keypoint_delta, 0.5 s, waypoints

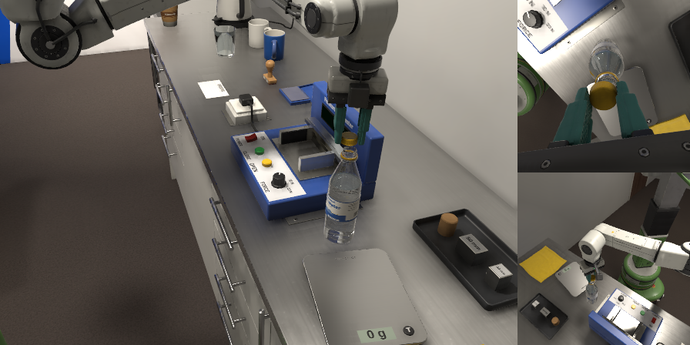R 168 442 751, -1 100 0, 100 1 -7, 31. Camera 684, 0 57 82, 100 -1 0

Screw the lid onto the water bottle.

R508505503514501498489501503
